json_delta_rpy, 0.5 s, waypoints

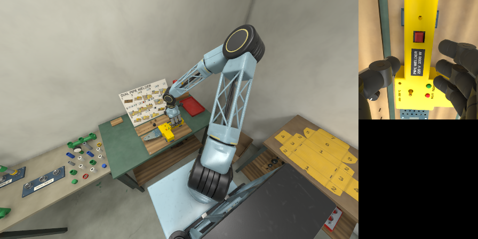R 579 -112 85, 0 -3 -100, -100 -4 0, 51, tips 0 -38 175, 30 36 178, 0 36 178, -30 36 178. Base. Camera 6 164 875, 55 -32 -77, -51 -86 0

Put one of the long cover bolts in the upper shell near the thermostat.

{"arm": {"position": {"x": -0.1, "y": -0.2, "z": -0.4}, "rotation": {"roll": 0.0, "pitch": 0.1, "yaw": 0.0}, "grip": 0.92, "thumb": {"thumb_x": 0.0, "thumb_y": -50.8, "thumb_z": 1.6}, "index": {"index_x": 0.0, "index_y": 78.9, "index_z": -12.4}, "middle": {"middle_x": 0.0, "middle_y": 49.6, "middle_z": 1.7}, "ring": {"ring_x": 0.0, "ring_y": 74.4, "ring_z": -10.7}}}
